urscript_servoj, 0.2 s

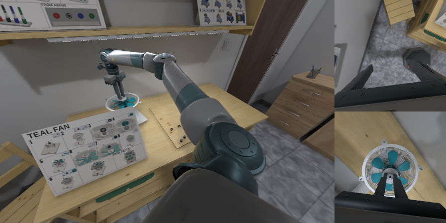R joints 98 42 -97 59 -84 92 6, 740 -436 182, -1 -1 -100, 19 -98 1, 23. L joints 14 116 5 110 121 -98 21, 378 533 386, 0 0 -100, 0 -100 0, 128. Torso joints 670. Base. Head -56 40. Camera 103 -69 605, 43 -63 -64, -83 -56 0
servoj([1.7130, 0.7341, -1.6934, 1.0359, -1.4718, 1.6083, 0.1064]) # right
rq_move(210) # right
servoj([0.2451, 2.0275, 0.0879, 1.9266, 2.1153, -1.7188, 0.3614]) # left
rq_move(0) # left
set_torso([0.670])
set_base([0.000, 0.000, 0.0000])
set_head([-0.9706, 0.6985])

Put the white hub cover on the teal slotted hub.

servoj([1.6977, 0.7347, -1.6951, 1.0376, -1.4758, 1.5928, 0.1073]) # right
rq_move(255) # right
set_base([0.000, 0.000, -0.0004])
